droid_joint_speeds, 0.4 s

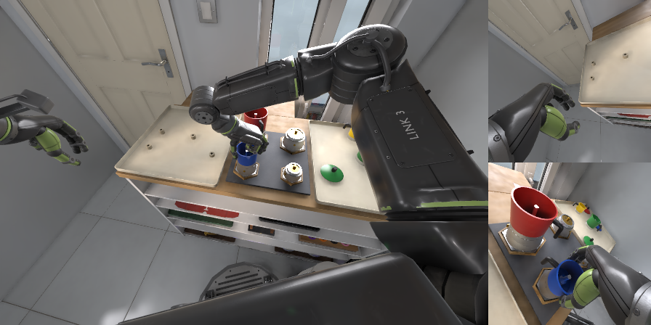R joints 110 11 -114 92 97 -105 160, 460 -101 107, 0 -1 -100, 8 -100 1, 68, tips 8 4 123, 24 88 125, 5 87 125, -10 43 55, -22 42 51. L joints 103 77 -83 121 73 -83 54, 446 335 203, 1 -1 -100, -99 -17 0, 31, tips 16 -24 124, 23 -69 125, 6 -70 125, -10 -40 66, -21 -39 59. Torso joints 407. Base. Camera 98 -13 501, 62 -13 -77, -20 -98 0

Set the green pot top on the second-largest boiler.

[0.27, 0.04, -0.09, 0.05, 0.20, 0.03, -0.10, 0.00, 0.015, -0.030, 0.000, -0.002, 0.030, 0.000, 0.003, 0.036, 0.000, 0.001, -0.009, 0.024, 0.002, -0.005, 0.019, 0.00, 0.00, 0.00, 0.01, 0.00, 0.00, 0.00, 0.68, 0.000, 0.000, 0.000, 0.000, 0.000, 0.000, 0.000, 0.000, 0.000, 0.000, 0.000, 0.000, 0.000, 0.000, 0.000, 0.000, 0.000, 0.000, 0.000]
